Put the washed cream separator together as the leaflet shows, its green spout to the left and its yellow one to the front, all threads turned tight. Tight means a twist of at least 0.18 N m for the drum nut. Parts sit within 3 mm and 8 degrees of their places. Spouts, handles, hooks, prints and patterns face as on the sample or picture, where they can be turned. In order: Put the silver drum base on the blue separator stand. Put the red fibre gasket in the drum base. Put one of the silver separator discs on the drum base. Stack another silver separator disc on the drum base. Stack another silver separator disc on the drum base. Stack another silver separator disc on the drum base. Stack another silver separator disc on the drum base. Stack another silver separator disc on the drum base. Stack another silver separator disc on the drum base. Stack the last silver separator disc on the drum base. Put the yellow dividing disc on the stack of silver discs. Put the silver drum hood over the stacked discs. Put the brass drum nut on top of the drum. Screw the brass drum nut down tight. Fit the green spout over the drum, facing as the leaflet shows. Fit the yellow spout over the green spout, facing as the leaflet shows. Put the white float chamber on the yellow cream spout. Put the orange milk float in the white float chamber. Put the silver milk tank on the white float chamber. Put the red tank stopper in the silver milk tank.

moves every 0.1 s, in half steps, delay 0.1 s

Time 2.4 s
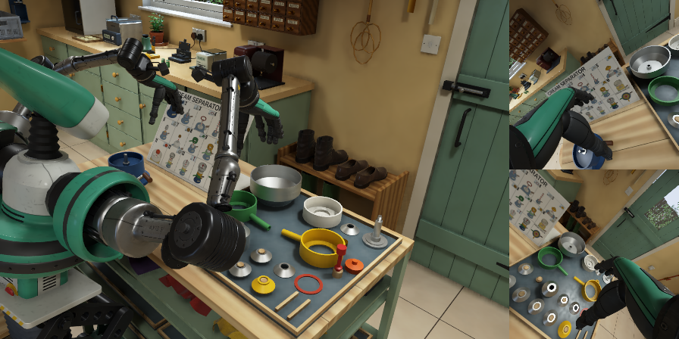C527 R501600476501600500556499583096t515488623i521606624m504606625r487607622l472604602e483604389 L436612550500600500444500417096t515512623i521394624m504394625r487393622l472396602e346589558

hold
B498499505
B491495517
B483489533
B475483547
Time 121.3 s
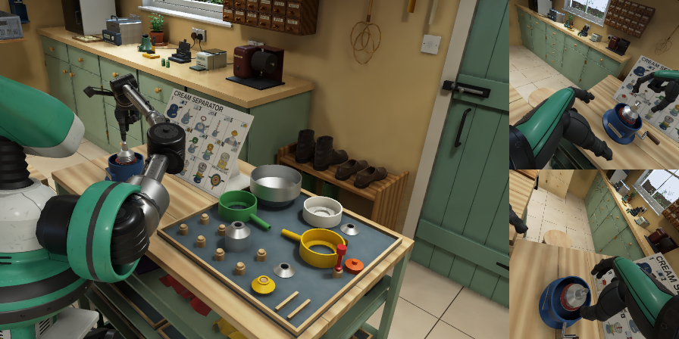C527 R395641585498600501477499597066t515506624i524587625m506587626r490540566l479539559e447611492 L345644567581558511514500401096t515512623i523394624m506394625r490460566l479461560e263639469

R500500500t500489500i495512500m498469482
Rt500485499i494515499m499463464
Rt500487498i494512498m501472461
Rm501487472
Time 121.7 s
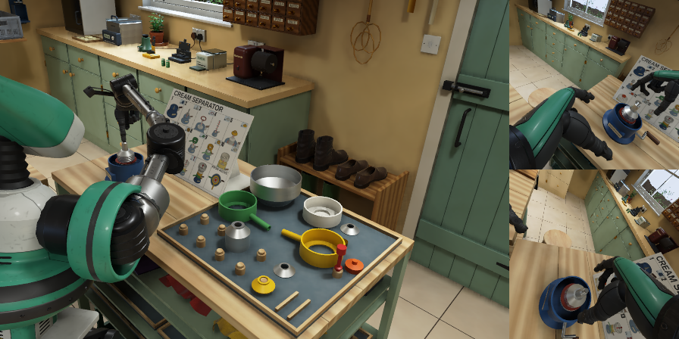C527 R395641585498600501477499597070t515491624i517604624m505548590r490540566l479539559e447611492 L345644567581558511514500401096t515512623i523394624m506394625r490460566l479461560e263639469

Rt500496499m501496488
Ri499500500m500498493
Rm500500495
hold
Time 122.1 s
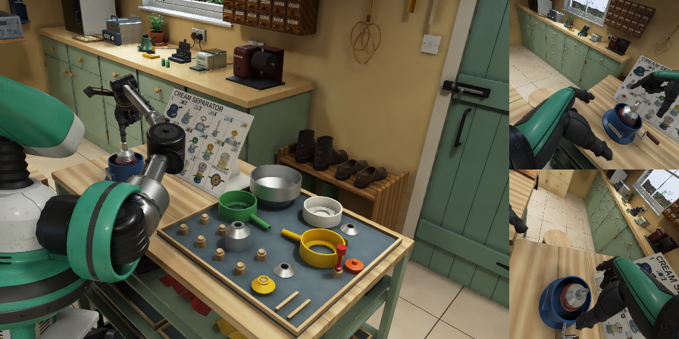C527 R395641585498600501477499597072t515487623i515606624m506543576r490540566l479539559e447611492 L345644567581558511514500401096t515512623i523394624m506394625r490460566l479461560e263639469

Rt500503501
R512502488t500512502i500494502
R533504471t500516501i500489502e560496488
R558506452t500514497i500488501e593496477
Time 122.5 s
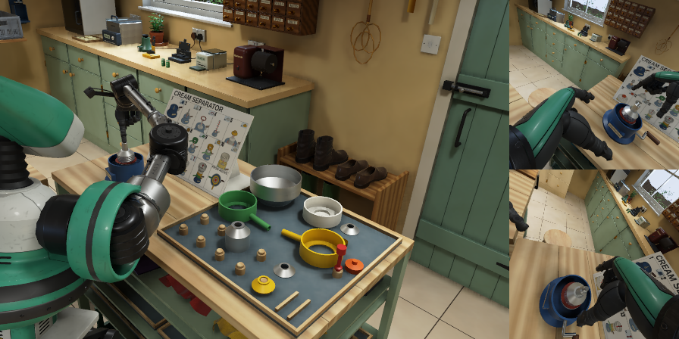C527 R396642584498600501477499597063t515495624i515602625m506544574r490540566l479539559e449612492 L345644567581558511514500401096t515512623i523394624m506394625r490460566l479461560e263639469

R574508436t500511492i500489497e609502465
R582510429498498500500t500505493i500490491e611512455
R584510425t500502495i500495493e606508445
R584510425498498500500t500502496i500496493
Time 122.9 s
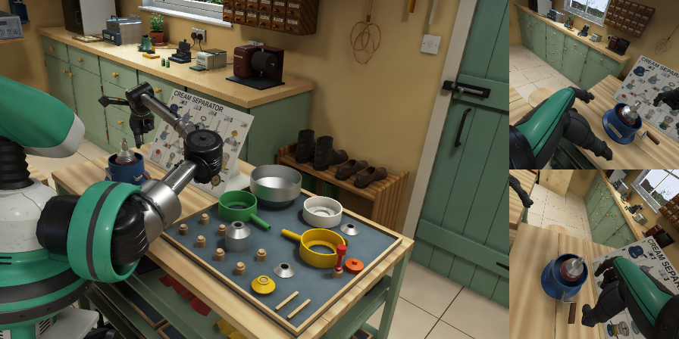C527 R412643570498600501476498597041t515509617i515585620m506544574r490540566l479539559e471612485 L345645567581558511514500401096t515512623i523394624m506394625r490460566l479461560e263639469

R584508425t500507497i500495501m500500499
R584510425498498500500t500501498i500499498m501500500
R584510427
R584510429498498500500m500500501
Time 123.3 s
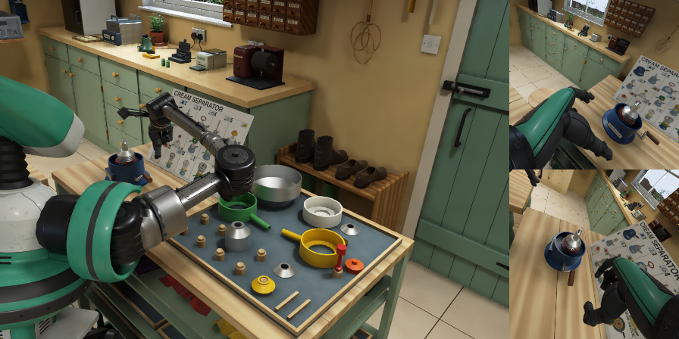C527 R430646554498600502475498597036t515512614i515582617m506544574r490540566l479539559e491615470 L345644567581558511514500401096t515512623i523394624m506394625r490460566l479461560e263639469

R584510427498496500500
R582510427e553512408
R582508427e545512403
R584508427498498500500e537514399
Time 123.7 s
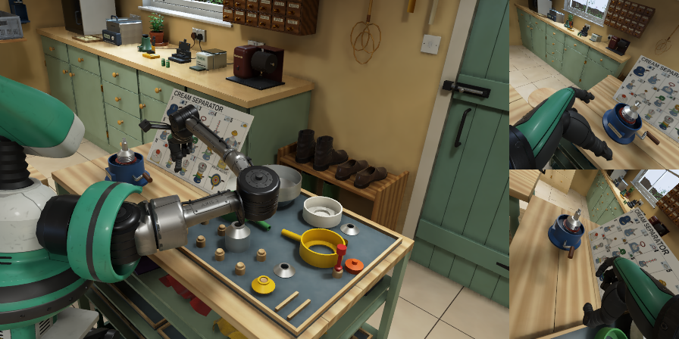C527 R447648538498600501474498596038t515510614i515583615m506544575r490540566l479539559e504619451 L345645567581558511514500401096t515512623i523394624m506394625r490460566l479461560e263639469

R584510427
R584510427498496498500
R584510429
R584510429
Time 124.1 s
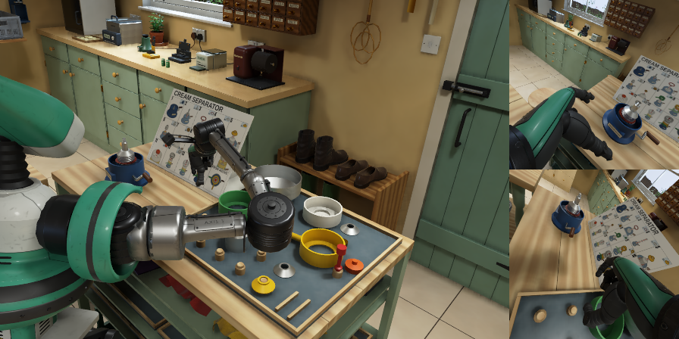C527 R465651522499600501472499596038t515510614i515583615m506544575r490540566l479539559e511622429 L345644567581558511514500401096t515512623i523394624m506394625r490460566l479461560e263639469

R584508429498498500500
R584508429
R584510429498498500500e485518409
R582510429500496500500e477516415
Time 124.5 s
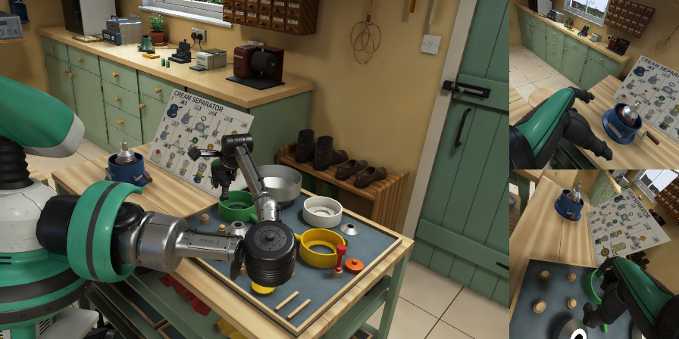C527 R485653504499600500471499596038t515510614i515583615m506544575r490540566l479539559e509626402 L345644567581558511514500401096t515512623i523394624m506394625r490460566l479461560e263639469

R582510429e474518425
R584510429e472514433
R584510429498498498500e472512439
R582514429e473512451
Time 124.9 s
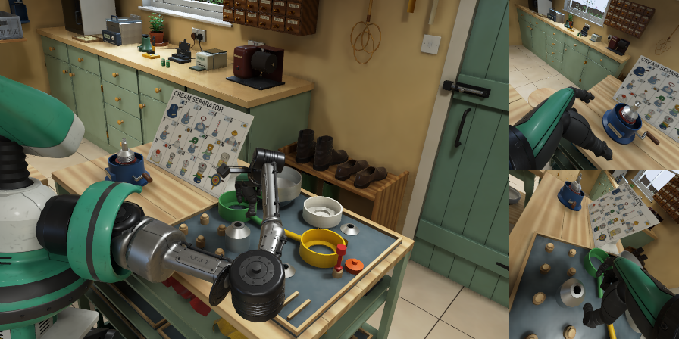C527 R501655491499600501469499595038t515510614i515583615m506544575r490540566l479539559e504629390 L345644567581558511514500401096t515512623i523394624m506394625r490460566l479461560e263639469

R582518431
R580530432500498500500
R576544434
R564556444
